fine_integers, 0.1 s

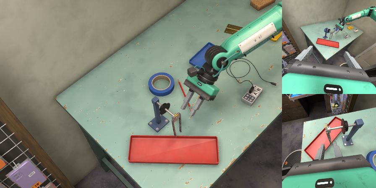R 513 -436 150, 52 47 -72, 67 -74 0, 30. L 630 47 392, -7 -88 -46, -100 7 3, 110. Camera 574 191 1134, 9 -58 -81, -99 1 -12
51344,-43625,14958,-25018,-9602,-10166,2983,62998,4741,39236,15010,-15767,8819,11000

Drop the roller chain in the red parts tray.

52636,-42461,13821,-25026,-9599,-10161,2983,63049,4739,39205,15002,-15764,8832,11000
